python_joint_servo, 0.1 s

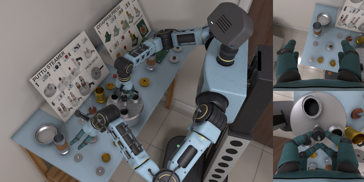R joints 66 10 -71 83 64 -101 68, 467 13 900, 0 0 -100, 100 -2 0, 24, tips 18 -20 129, 19 20 131, -19 8 129, -19 -1 128. L joints 40 63 -28 114 56 -81 122, 555 322 1011, 58 -2 -82, -4 -100 0, 112, tips 19 66 131, 19 -66 131, -19 -66 131, -19 66 131. Torso joints 693. Base. Camera 186 820 2022, 16 -59 -79, -96 -26 0
right.servo_j([1.149, 0.171, -1.238, 1.457, 1.119, -1.755, 1.190])
right.gripper.move(0.024)
right.move_thumb(0.018, -0.020, 0.129)
right.move_index(0.019, 0.020, 0.131)
right.move_middle(-0.019, 0.008, 0.129)
right.move_ring(-0.019, -0.001, 0.128)
left.servo_j([0.690, 1.093, -0.494, 1.981, 0.981, -1.414, 2.132])
left.gripper.move(0.112)
left.move_thumb(0.019, 0.066, 0.131)
left.move_index(0.019, -0.066, 0.131)
left.move_middle(-0.019, -0.066, 0.131)
left.move_ring(-0.019, 0.066, 0.131)
torso.move(0.693)
base.move(0.000, 0.000, 0.000)

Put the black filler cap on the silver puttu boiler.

right.servo_j([1.138, 0.170, -1.246, 1.450, 1.108, -1.740, 1.187])
right.gripper.move(0.010)
right.move_thumb(0.018, 0.005, 0.118)
right.move_index(0.020, -0.021, 0.104)
right.move_middle(-0.019, -0.024, 0.105)
right.move_ring(-0.019, 0.028, 0.103)
